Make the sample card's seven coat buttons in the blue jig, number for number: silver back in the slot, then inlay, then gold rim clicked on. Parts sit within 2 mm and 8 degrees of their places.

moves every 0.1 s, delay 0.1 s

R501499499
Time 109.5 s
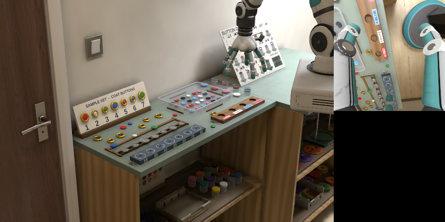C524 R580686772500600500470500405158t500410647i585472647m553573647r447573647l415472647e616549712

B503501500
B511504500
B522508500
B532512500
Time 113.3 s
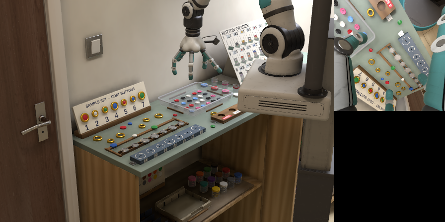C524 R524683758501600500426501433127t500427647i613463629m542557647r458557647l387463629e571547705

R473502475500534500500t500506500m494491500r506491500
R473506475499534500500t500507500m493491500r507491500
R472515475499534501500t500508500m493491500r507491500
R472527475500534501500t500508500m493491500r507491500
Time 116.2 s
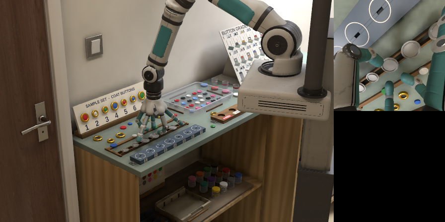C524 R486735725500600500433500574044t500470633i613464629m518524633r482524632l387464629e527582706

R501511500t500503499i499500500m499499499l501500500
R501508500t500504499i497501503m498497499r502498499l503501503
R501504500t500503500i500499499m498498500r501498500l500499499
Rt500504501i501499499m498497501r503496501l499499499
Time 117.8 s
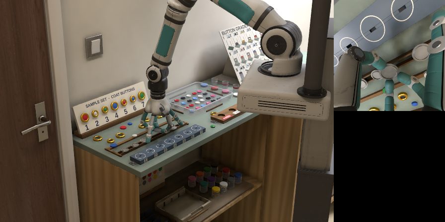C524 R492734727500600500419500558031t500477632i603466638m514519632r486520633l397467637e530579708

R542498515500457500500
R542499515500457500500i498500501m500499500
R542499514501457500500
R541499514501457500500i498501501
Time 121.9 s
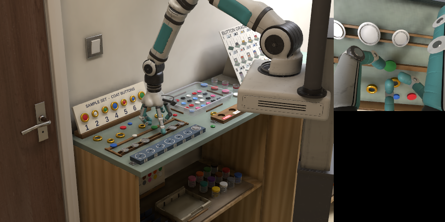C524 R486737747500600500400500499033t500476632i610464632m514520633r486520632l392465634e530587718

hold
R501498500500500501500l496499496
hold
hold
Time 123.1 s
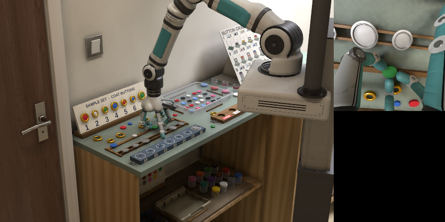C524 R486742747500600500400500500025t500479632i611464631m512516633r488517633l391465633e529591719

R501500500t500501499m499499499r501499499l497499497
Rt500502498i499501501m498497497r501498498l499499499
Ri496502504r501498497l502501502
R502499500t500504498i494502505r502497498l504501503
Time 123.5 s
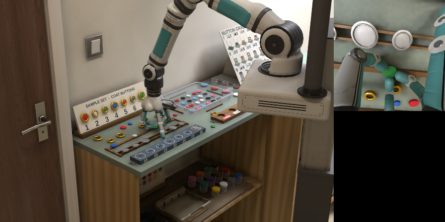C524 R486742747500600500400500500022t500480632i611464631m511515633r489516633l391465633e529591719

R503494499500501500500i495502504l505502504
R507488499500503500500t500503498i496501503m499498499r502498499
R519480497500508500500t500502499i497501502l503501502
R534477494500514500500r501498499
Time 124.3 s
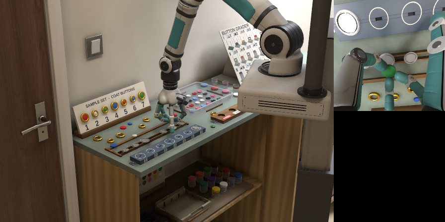C524 R503733745500600500403500525022t500480633i602467638m511514632r489516633l398467638e538576719

R550501492500522499500i496501503r502497498l505502503
R538504494500517499500i495501503
R522507496499510500500t500503498i498501501m499499499r501498499l502501501
R510508498499504500500i501500499l499500499
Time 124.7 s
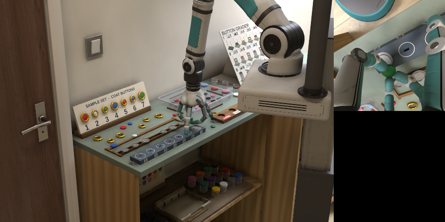C524 R525733741500600500418500558022t500481633i598468641m511515633r488516633l403469641e546572723

R503507499l498499499
R501506500l497499499
R500504500
R501503500
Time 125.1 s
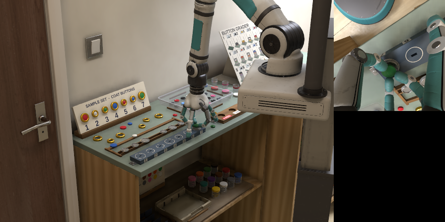C524 R529737740500600500422500563022t500481633i598468641m511515633r488516633l402468640e545575725

Ri501499499l499500499
hold
hold
R500500499t500501499m500499499r501499499
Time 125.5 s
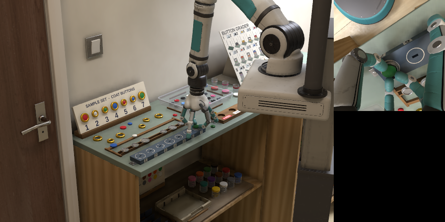C524 R529738740500600500422500563022t500481632i599468640m511515633r488516633l401468640e545575725

R500499499t500500499i499501501m500499500r501500500l501500501
Rt500499500m500501500r500501500l501500501
R500498499m501501500r499501500
R499494501501501500500t500498500i501500499m501502500r498501500l499500500
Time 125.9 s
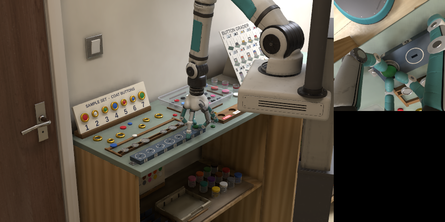C524 R529738740500600500422500563022t500481632i599468640m511515633r489516633l400468640e545575725

R496490504501503500500t500498500i508497495r499501500l493498495
R487491514500507500500t500495500i511496492m503504500r497504500l492497493
R476495526500512500500t500493501i510497492m505506500r496506500l492497493
R464498538500518500500t500493500m505507500r495506500l493497494
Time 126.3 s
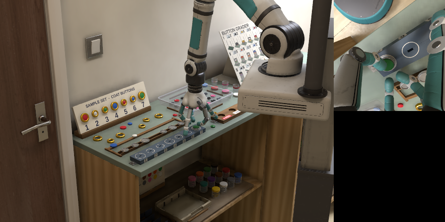C524 R526735743500600500425500566028t500478632i606466635m512517633r487518633l396467637e545574724

R456499545500522500500t500495500i502499498l493498494
R453499548500524500500l493498494
R453499548500524501500i503499497l496499496
R456499546500523501500r500501500l497499497
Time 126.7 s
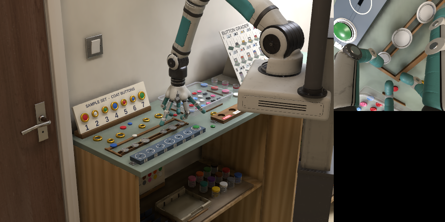C524 R508734761501600500449500586043t500471632i606465635m517524633r482523633l390464632e542581728

R461499540500520501500
R473504528501514500500l497499497
R485508517501508500500
R494510507
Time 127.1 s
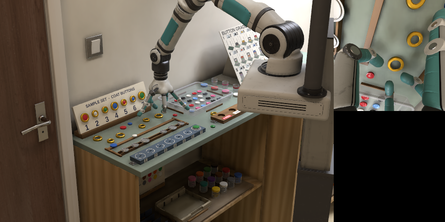C524 R493735777500600499474501597044t500470633i605466636m517524633r482524633l390464632e538594732

R498509502l497499497
hold
hold
R501499499
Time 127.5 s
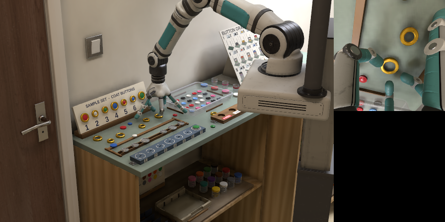C524 R490739780501600500479500598044t500470633i605466636m517524633r482524633l389464631e536598734

hold
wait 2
R500499499
hold
hold
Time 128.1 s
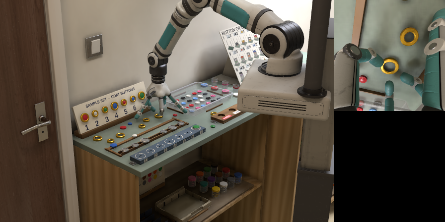C524 R490739780500600500478500598044t500470633i605466636m517524633r482524633l388464630e536598733

R501499499
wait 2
R501503499
R501507499t500502500i508497493m499499500r501499500l499500499
R501509499t500503499i507498494m499498499r501498499
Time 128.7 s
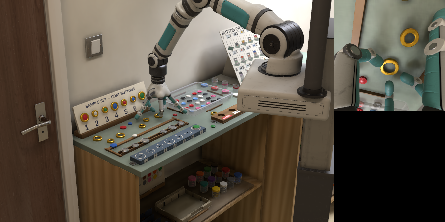C524 R490740780500600500478500598044t500470633i605466636m517524633r482524633l388464630e536599733

R501507499t500502500i506498494m499499500r501499500
R501504499t500504500i503499497m497496500r503497500l498499498
Rt500505500m497496500r503496500
Rm497496500r503496500
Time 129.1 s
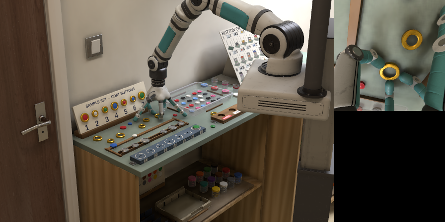C524 R490743780500600500478500598039t500473632i612464630m516522633r484523633l390464631e536601734

Rt500501500m497496500r503496500
Rt500501499i499500501m499499499r501498499l499500499
Rt500503497i495502505m498498497r502497497l502501502
Ri494502505l505502504
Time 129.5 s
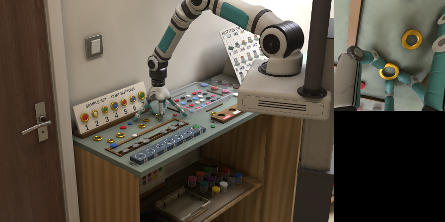C524 R490743780500600500478500598033t500475633i612463630m514519633r486520633l389464631e536601734

R501499500t500504498i494502505m498497498r502497498l506502505
R501493500i494502505l506502504
R501486499i494502505l506502505
R505476494500494501500i494502505l506502504
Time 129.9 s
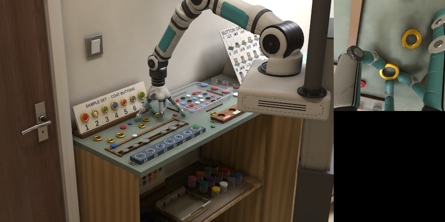C524 R490742780500600500478500598032t500476632i605466636m514519632r486520633l396466636e536601734

R511470488500486500500i497501502l506502504
R521473479500474500500i499500500l503501502
R530482470500462500500i501500499l504501502
R536491464500454500500
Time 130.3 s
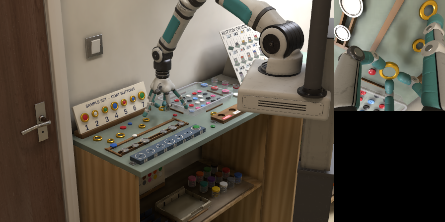C524 R496731773500600500451500587032t500476632i598468641m514519632r486520633l401468640e539588730

R538496462500451500500
R539499461500450499500m499497499l503501501
R539499461500450499500
R539500461500450499500
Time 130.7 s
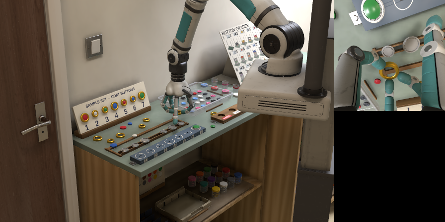C524 R510730759500600500409499542032t500476632i598469641m514519632r486520633l405469642e544576725

R537501463500452500500
R531506469499460500500
R524510477499470499500
R514512487500482499500
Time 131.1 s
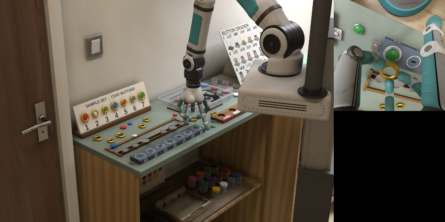C524 R527731742500600500405500470032t500476632i598469641m514519633r486520633l407470643e547571722

R506510494500493500500
R502506498500498500500
hold
hold
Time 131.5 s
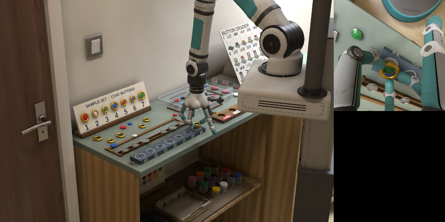C524 R529735740500600500409500459032t500476632i598469641m514519633r486520633l407470643e546573724

hold
R501500500
R502501501
R502503501
R501503501
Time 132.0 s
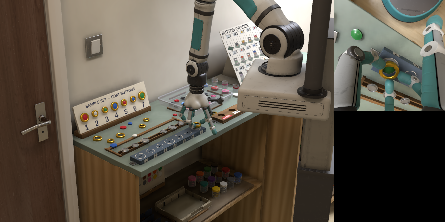C524 R529736740500600500409500459032t500476632i598469641m514519633r486520633l407470643e545574724

R500503500
R501504499
R501503499
hold
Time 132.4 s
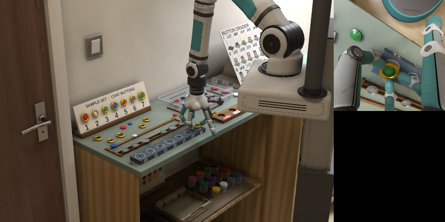C524 R529737740500600500409500459032t500476632i598469641m514519633r486520633l407470643e545575725

hold
R501502500t500506497i505498496m497496498r502495498l498499499
R501505500t500513491i506498496m493491493r506489493l496499498
R501508500t500519486m489486488r509484488l497499499
R501511500i504499497m489485488l500500501
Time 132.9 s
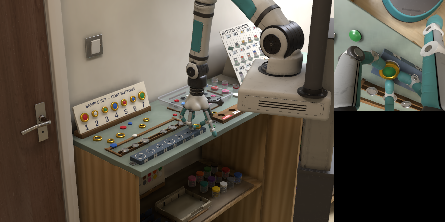C524 R529738740500600500409500459032t500476632i599468641m515519632r486520632l405469642e544576725

R501512500i501499499m488484488r511484488l502501501
R501513500t500520487m488484488l503501502
Rt500520487m488484487r512483488
Rt500521486i501500499m488483487l502501501
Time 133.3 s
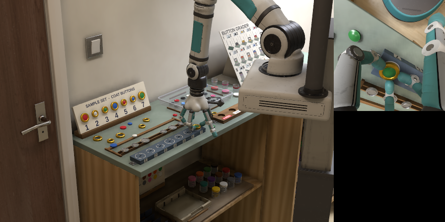C524 R529738740500600501409500459033t500476631i600467640m514519632r486520631l405469643e544576725

hold
Ri501500499m487483487r512482487
Rt500522485m487482486l502500501
Ri503499498r513482486
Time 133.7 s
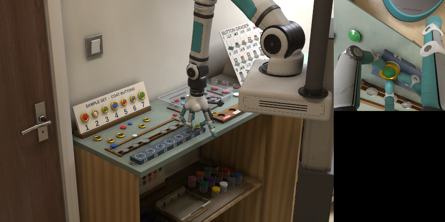C524 R529738740500600501409500459033t500476631i597469642m515520631r486520631l408470644e544576725

R501511499t500517489i503499498m489486490r510486490
R501505499t500506497i501500499m496495497r504495497l499500500
R501498499t500499500m500500501r501500500l499500499
R501497500m500501500r500501500
R501498500t500499500i502499499m501501500r499501500
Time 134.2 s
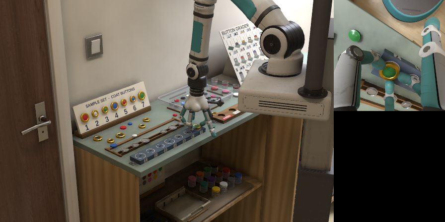C524 R529738740500600500409500459033t500476631i594470644m514519632r486520631l409470644e544576725

Rt500498500i504499498m501501500r499501500
R501498499t500497500i508497495m502503500r498503500l493498497
R499494499500499500500t500497501i512496491m502503500r498503501l486496492
R496490499500495500500t500497501i509497493m502503500r498502501l485495490
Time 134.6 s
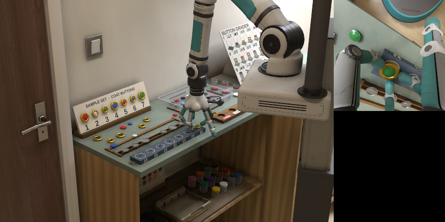C524 R529738740500600500409500459036t500473631i597469642m516521632r485522631l407470643e545575725

R487490498500485500500t500498501i511496491l489496492
R475493496500473500500t500502501i511496490m499499501r500499501l490497492
R463497494500461500500t500501500m500501500r499500500l494498495
R456499492500453500500t500510495i504499497m495493496r505493496l499500499
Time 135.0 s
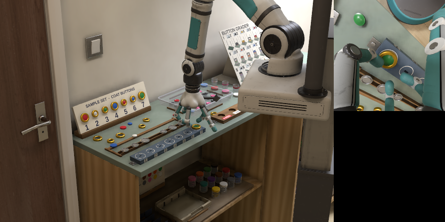C524 R523734739500600500420500440041t500471632i607465634m517523632r483523632l390464632e543573721

R454499492500450500500t500502500i505499496m498498500r502498500l499499498
R455500492499451501500t500505498i503499497m497495498r504495498l500499500
R463502493499459501500t500497503i503499497m501501502r499501502l498499498
R472503495500469501500
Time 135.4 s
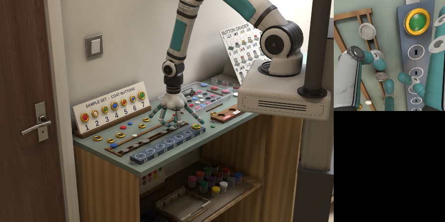C524 R504734736500600500479500402032t500477631i611464631m514520631r486520631l388463630e535577715

R484506497500482500500
R494508499500492500500i503499497
hold
hold
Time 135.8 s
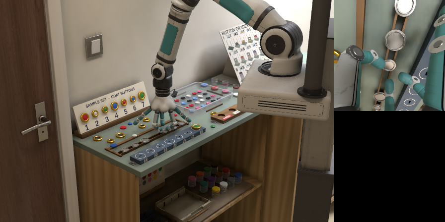C524 R495737734501600500511500401035t500474633i611464631m515520632r485520633l387463629e531581713

hold
R501500500
hold
R501504501
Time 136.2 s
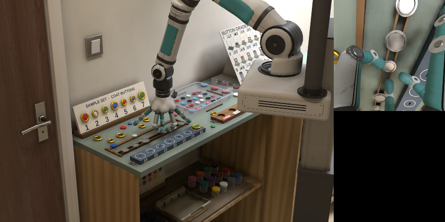C524 R495737735500600500511500401035t500474633i612464630m515520632r485520633l387463629e531581713

R501508502t500501500i501500499m499499500r501499500
R501510501t500503499m499499499r501498499l501501501
R501508500t500502500m499499500r501499500l500501500
R501504500t500504500m498497500r502497500
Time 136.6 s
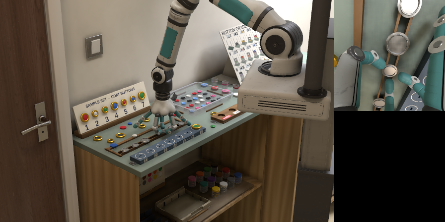C524 R495740735500600500511500401033t500476633i611464631m515520632r486520632l387463629e530584714

Rt500504500r503497500l499500499
Rt500505500m497496500r502497501
Rt500499500m497496500r502497501
Rt500500499m500501500r499501501
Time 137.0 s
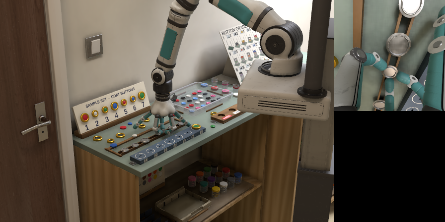C524 R495741735500600500511500401025t500479633i610464632m512517633r488516632l387464629e529585715

Rt500503498m499499499r500500499l502500502
Rt500505497i499500501m499499498r501499499l504501504
R501499500i496501503l506501505
R502494499i495502504l506502505
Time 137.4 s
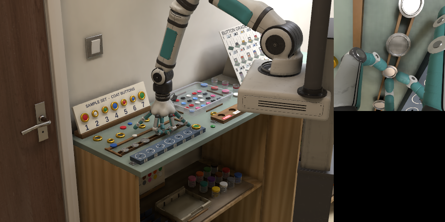C524 R495741735500600500511500401025t500479633i610465632m512517632r488516631l389464631e529585715

R502487499500501500500i495502504m499498499l506502505
R505479499500506501500i494502505l506502505
R508474499500514501500t500503499i494502504l506502505
R515480498500527500500i497501502l505502504
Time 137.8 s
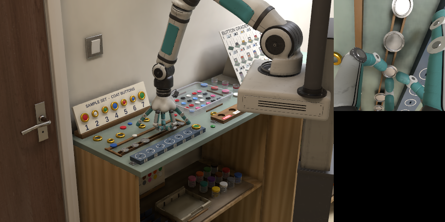C524 R496735735500600500504500400024t500480632i603467638m512517632r488516632l396466637e531580713

R521489496500538499500l502501501
R526496495500544500500t500503498i497501501l499500499
R527498495500548500500t500504497i496501502m498497498r502498498l501500500
R528499495500549500500i494502503r502497498l504501503
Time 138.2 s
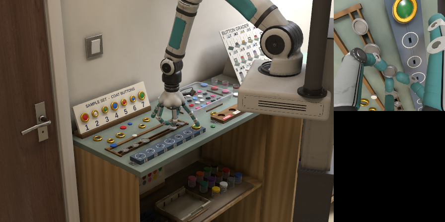C524 R505731733500600500450500414024t500480633i599468640m512517632r488516632l399468639e536574713

R527499495500549500500i493502504l506502504
R526500495500546500500
R523501496500541500500i495501503l501500501
R517506497499529500500l501500500
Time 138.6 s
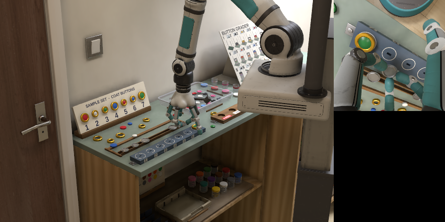C524 R516731731500600500406500467024t500480633i592470644m512517632r488516632l405469643e540571714

R510511498499517500500
R505512499500508500500l499500499
R502510500m498497499l502501501
R501505500t500503498i503499498m499498499r501498499l502501501
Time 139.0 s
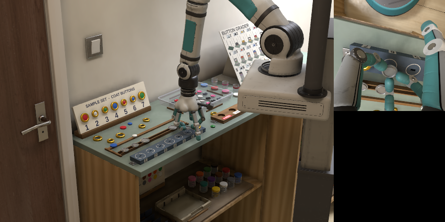C524 R520735730500600500401500489024t500480633i590471645m512517632r488516632l405469643e539573716

Ri504499497l501500500
Ri505499497l499499499
Ri504499498l498499498
R501500500
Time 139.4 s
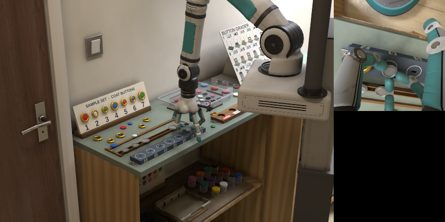C524 R520736730500600500401500489024t500480633i594470643m512517632r488516632l406469643e539574717

R501502501
R501503501
R501504500
R501505500i501500499l499500500
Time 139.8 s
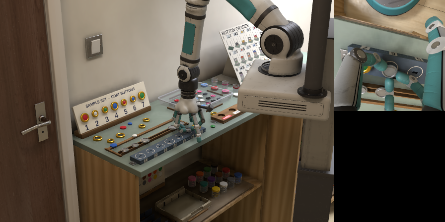C524 R520737731500600500401500489024t500480633i596469642m512517632r488516632l405469641e538575717

R501505500
R501504500
hold
hold
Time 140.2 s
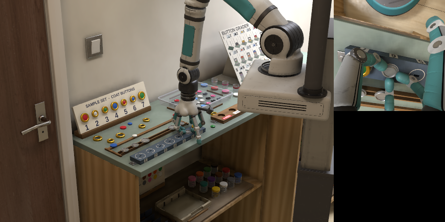C524 R520739731500600500401500489024t500480632i596469641m512517632r488516632l404469641e537577718

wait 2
Rt500502499
R501499500t500501500m499499500r500499500
Rt500499500m500501500r500501500
R500498500m501501500
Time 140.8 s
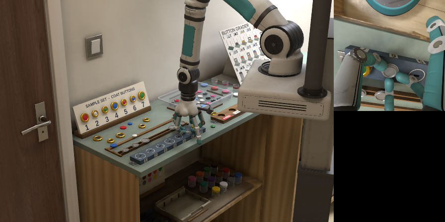C524 R520739731500600500401500489024t500480633i596469641m512517633r488516632l404469641e537577718

R499494500t500498500r499501500
R495487500t500496500i507497496m502502500r498503500l493498495
R482478501498502501500t500497500i510497494l489496492
R467473501496503501500t500501500i515495489m499499500r500499500l485495488
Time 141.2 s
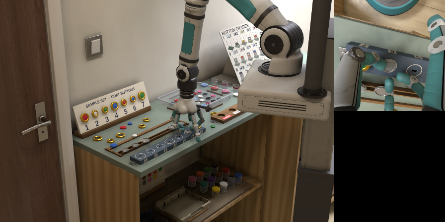C524 R519737731500600500401500489028t500478633i598468640m513518633r487517632l403468641e538575717

R452478502495504502500t500504499i509497493m499498499r502498499l490497493
R442487503494505503500t500501500i506498494m499499500r500499500l493498495
R437494503493505503500t500501500i502499498m500499500r501500500
R437498503493505503500t500502499i499500500m499498499r501498499l502500501
